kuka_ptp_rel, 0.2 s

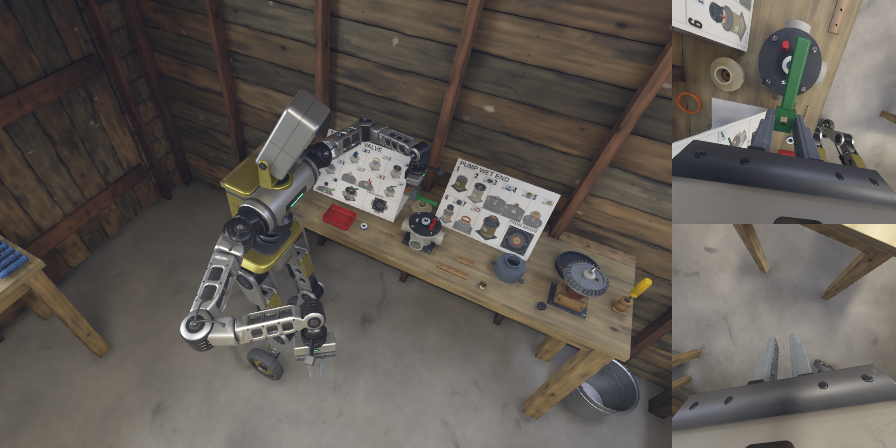R joints 72 73 -68 115 -114 97 91, 426 -385 223, 21 -28 -94, -79 -62 0, 17. L joints 37 79 -27 108 -97 98 24, 388 420 232, 9 0 -100, 1 -100 0, 25. Torso joints 464. Base. Camera 674 -761 1352, -32 59 -75, 87 50 2

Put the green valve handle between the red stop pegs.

R: PTP_REL {A1 0.01, A2 0.11, A3 0.03, A4 0.17, A5 0.03, A6 0.01, A7 0.06}
L: PTP_REL {A1 -0.12, A2 0.22, A3 0.05, A4 0.15, A5 0.14, A6 -0.15, A7 0.04}
L: GRIP(0.0)
SET_base({forward 36.3, left 0.0, turn_left -0.10})
